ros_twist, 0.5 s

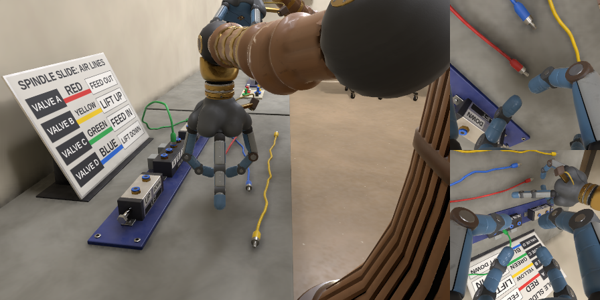R 492 -89 306, 11 60 -79, 69 52 49, 61, tips 0 -41 179, 40 0 179, 0 40 179, -40 0 179. L 483 174 71, 0 0 -100, -98 -17 0, 21, tips 0 21 163, 143 0 160, 0 -20 163, -143 0 160. Base. Camera 359 855 414, 15 -91 -38, -99 -16 0

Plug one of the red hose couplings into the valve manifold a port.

right_twist: {linear: {x: -0.018, y: -0.009, z: 0.007}, angular: {x: 0.08, y: 0.00, z: -0.01}}
right_gripper: {position: 0.061}
right_thumb: {thumb_x: 0.000, thumb_y: 0.000, thumb_z: 0.000}
right_index: {index_x: 0.000, index_y: 0.000, index_z: 0.000}
right_middle: {middle_x: 0.000, middle_y: 0.000, middle_z: 0.000}
right_ring: {ring_x: 0.000, ring_y: 0.000, ring_z: 0.000}
left_twist: {linear: {x: 0.000, y: 0.000, z: -0.057}, angular: {x: 0.01, y: 0.00, z: 0.00}}
left_gripper: {position: 0.022}
left_thumb: {thumb_x: 0.000, thumb_y: 0.000, thumb_z: 0.000}
left_index: {index_x: 0.000, index_y: 0.000, index_z: 0.000}
left_middle: {middle_x: 0.000, middle_y: 0.000, middle_z: 0.000}
left_ring: {ring_x: 0.000, ring_y: 0.000, ring_z: 0.000}
cmd_vel: {linear: {x: 0.000, y: 0.000}, angular: {z: 0.000}}
